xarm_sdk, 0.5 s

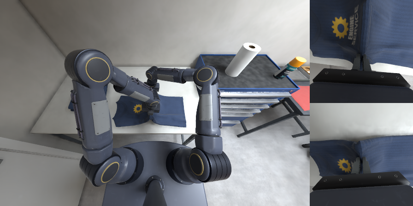R 543 34 928, 0 10 -100, 0 -100 -10, 7. L 380 34 927, 10 10 -99, -1 -100 -10, 7. Base. Head 0 57. Camera 44 0 1587, 54 0 -84, 0 -100 0
right.set_servo_cartesian([542.6, 34.0, 927.7, -174.5, 0.0, 0.1])
right.set_gripper_position(56)
left.set_servo_cartesian([379.7, 34.4, 927.2, -174.4, -5.5, -0.8])
left.set_gripper_position(54)
base.move(0.0, 0.0, 0.0)
head.move(0.0, 57.3)

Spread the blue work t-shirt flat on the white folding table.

right.set_servo_cartesian([542.9, 71.6, 991.7, -170.1, 0.0, -0.1])
right.set_gripper_position(33)
left.set_servo_cartesian([379.4, 73.2, 991.5, -170.2, -7.0, -1.4])
left.set_gripper_position(35)
base.move(-0.2, 0.1, 0.0)
